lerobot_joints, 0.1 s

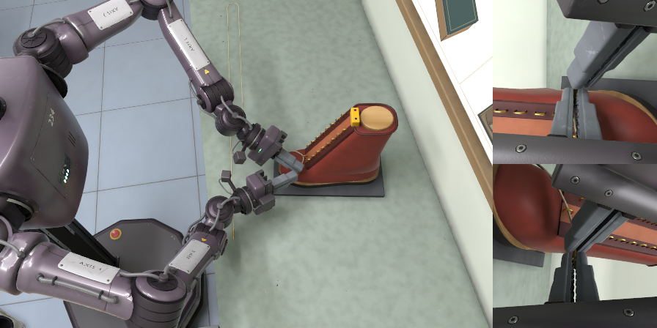R joints 79 20 -133 90 47 -41 -16, 616 44 112, 87 47 -11, 3 18 98, 4. L joints 88 44 -121 102 5 -27 17, 632 72 112, 77 -43 -46, -49 5 -87, 3. Torso joints 712. Base. Camera 565 -500 1103, -5 51 -86, 100 -3 -8
{"right_j1.pos": 79.2, "right_j2.pos": 20.1, "right_j3.pos": -132.8, "right_j4.pos": 89.6, "right_j5.pos": 46.9, "right_j6.pos": -41.4, "right_j7.pos": -15.9, "right_grip.pos": 3, "left_j1.pos": 88.0, "left_j2.pos": 44.0, "left_j3.pos": -120.9, "left_j4.pos": 101.8, "left_j5.pos": 4.8, "left_j6.pos": -27.3, "left_j7.pos": 16.8, "left_grip.pos": 3, "t1.pos": 711.8, "forward.pos": 0.0, "left.pos": 0.0, "turn_left.pos": 0.0}

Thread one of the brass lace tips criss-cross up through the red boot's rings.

{"right_j1.pos": 79.3, "right_j2.pos": 20.1, "right_j3.pos": -132.9, "right_j4.pos": 89.7, "right_j5.pos": 46.9, "right_j6.pos": -41.4, "right_j7.pos": -16.0, "right_grip.pos": 11, "left_j1.pos": 88.0, "left_j2.pos": 44.0, "left_j3.pos": -120.9, "left_j4.pos": 101.8, "left_j5.pos": 4.7, "left_j6.pos": -27.4, "left_j7.pos": 16.9, "left_grip.pos": 0, "t1.pos": 711.8, "forward.pos": 0.1, "left.pos": 0.0, "turn_left.pos": 0.0}
